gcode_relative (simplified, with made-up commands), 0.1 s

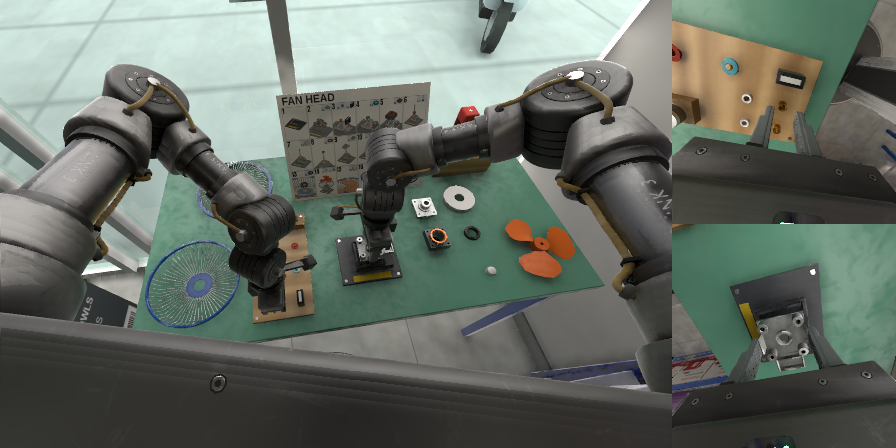R 450 -43 79, 0 0 -100, 97 26 0, 63. L 300 161 52, 0 0 -100, -96 -26 0, 28. Camera 119 8 694, 53 6 -85, 11 -99 0

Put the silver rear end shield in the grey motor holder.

T1 G91 G1 X-0.3 Y-0.6 Z-4.0 A0.0 B0.0 C0.0 S53.1
T2 G91 G1 X1.1 Y0.1 Z-4.7
